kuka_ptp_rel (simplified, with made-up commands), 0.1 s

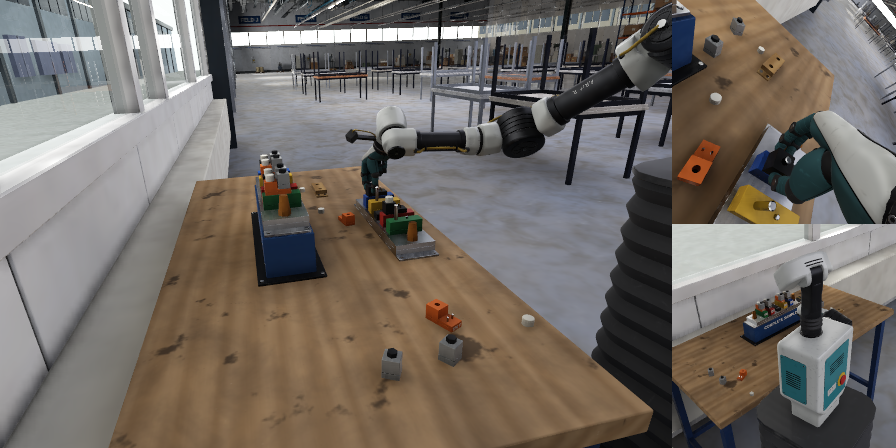R joints 20 48 64 8 -84 80, 383 -701 968, 1 0 -100, -12 -99 0, 26, tips 15 26 124, 23 67 126, 6 67 125, -10 43 56, -22 42 51. Torso joints 448. Base. Camera 911 346 1327, -34 -86 -37, -92 38 -4

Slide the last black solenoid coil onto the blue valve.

PTP_REL {A1 -0.15, A2 0.74, A3 1.29, A4 0.71, A5 -1.20, A6 -0.04}
GRIP(32.2)
